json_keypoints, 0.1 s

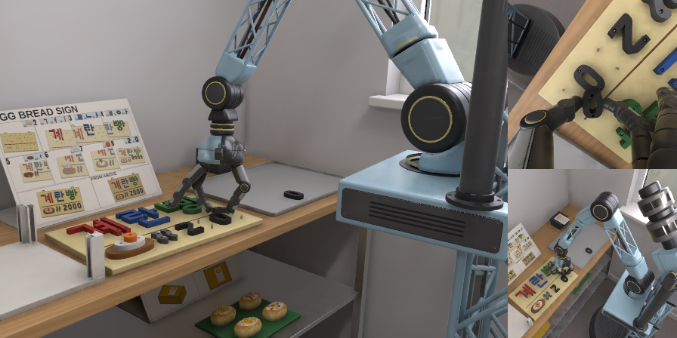R 569 79 46, -6 11 -99, 85 52 0, 34, tips 0 -29 176, 30 113 166, 0 28 178, -30 115 165. Camera -266 1140 490, 55 -80 -25, -82 -58 3
{"arm": {"points": [577.0, 66.6, 165.0, 546.5, 65.2, 45.9, 592.4, 93.2, 46.0], "thumb": [0.0, -29.3, 175.6], "index": [30.3, 112.7, 166.4], "middle": [0.0, 27.8, 178.1], "ring": [-30.3, 114.6, 165.0]}}

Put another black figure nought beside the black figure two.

{"arm": {"points": [577.1, 66.6, 165.9, 552.9, 69.2, 46.8, 586.2, 89.4, 46.8], "thumb": [0.0, -26.8, 174.9], "index": [30.3, 109.1, 168.6], "middle": [0.0, 23.1, 177.1], "ring": [-30.3, 109.2, 168.4]}}
